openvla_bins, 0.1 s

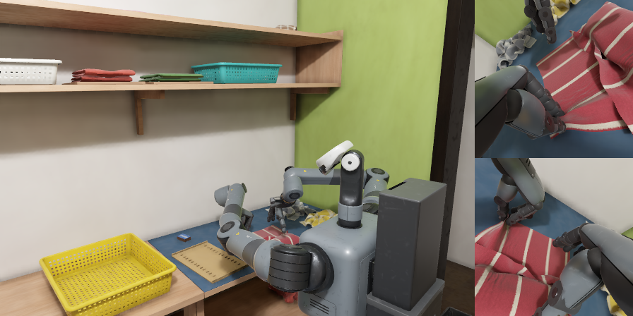R 172 288 1471, 1 97 23, -32 -21 92, 96, tips 17 -18 119, 29 108 123, 6 112 122, -19 113 118. L 35 335 1534, 0 97 24, -76 15 -63, 0, tips 16 -31 126, 23 -46 123, 6 -47 125, -13 -48 121. Base. Camera 663, -2 -98 -20

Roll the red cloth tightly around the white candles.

130 125 132 129 133 128 255 128 128 128 128 128 128 128 128 128 128 128 128 128 128 128 128 128 128 1 128 128 128 128 128 128 128 128 128 128 128 128 128 128 128
